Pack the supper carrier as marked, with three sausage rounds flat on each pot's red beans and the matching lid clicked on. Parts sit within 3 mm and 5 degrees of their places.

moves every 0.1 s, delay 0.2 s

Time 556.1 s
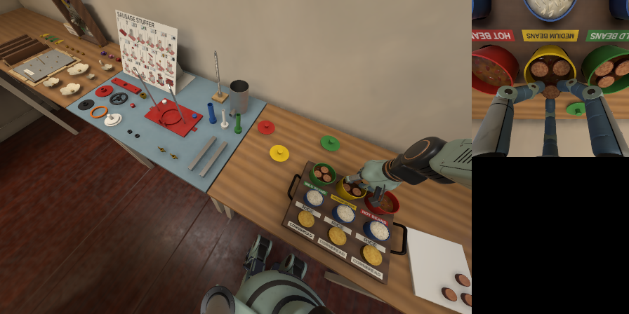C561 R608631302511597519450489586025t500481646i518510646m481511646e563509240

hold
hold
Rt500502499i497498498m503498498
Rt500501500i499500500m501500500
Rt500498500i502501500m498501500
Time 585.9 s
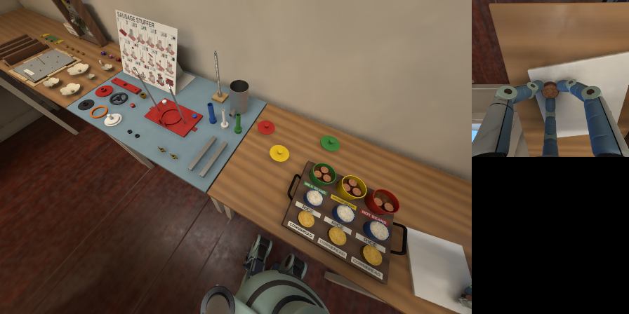C561 R667645216500600500452500588026t500479647i518510647m481511647e603525222

R500486501t500503499i495498498m505497498
R498474504501500500500i496498498m504497498
R495464510
R490463520502500500500i496498499
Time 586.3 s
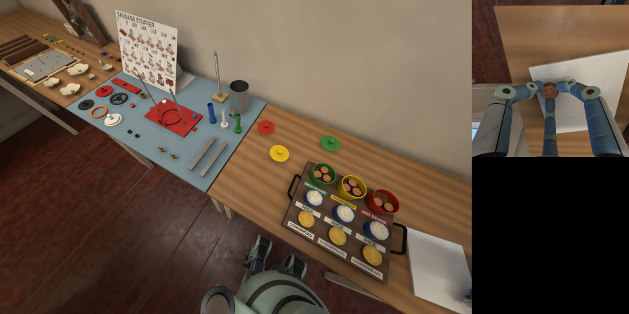C561 R667641216500600500452500588025t500479646i517509646m481510646e601524222

R484470531503500499500
R480479538503500498500t500504499i495497498m506497498
R477488543503500498500t500503499i496498498m505498498
R476495545504500499500
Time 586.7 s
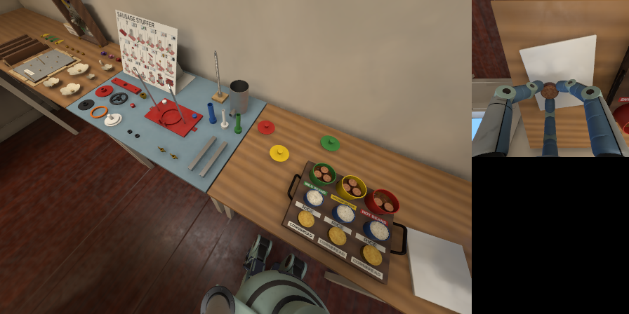C561 R662627227502600503452498588025t500479646i517509646m481510646e591516224

R477499545504500499500
R477500545504500498500t500504499i495497498m506497498
R477500545504499498500m505497498
R476500545504499498500t500503499i496498498m504497498
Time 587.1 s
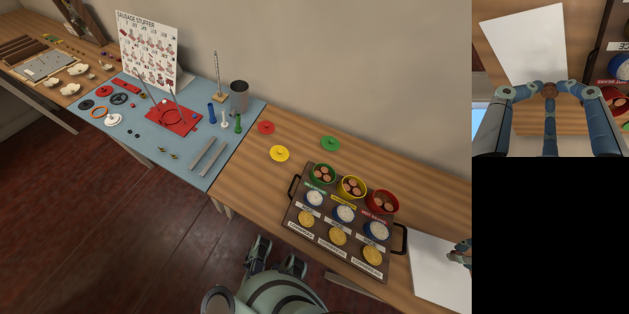C561 R652625246505600508452496587025t500479646i517509646m481510646e580512229

R476500545504500499500t500504498i495497498m505497498
R477499545504500499500i494497497m506496497
R476500546504500498500t500505498i493496497m507496497
R478501542504500498500
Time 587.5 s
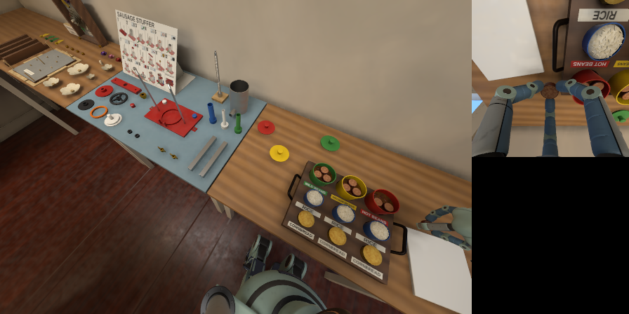C561 R642625266508599513451492587025t500479646i517509646m481510646e574510232

R481500537504500499500
R485500530503500499500i494497497
R490500520502500499500
R494500511t500504499i495497498m505497498
